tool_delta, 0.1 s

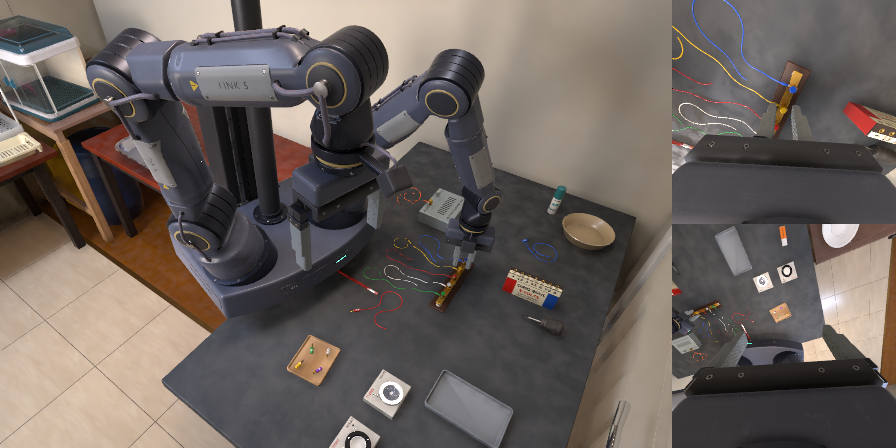R 10 396 410, 0 100 0, -77 0 -64, 110. L 334 830 771, 0 100 0, 95 -1 -31, 22. Base. Camera 882, 1 67 74, 100 -1 0

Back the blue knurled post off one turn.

R500500500500500500500 L505501500501501558500 B500500500
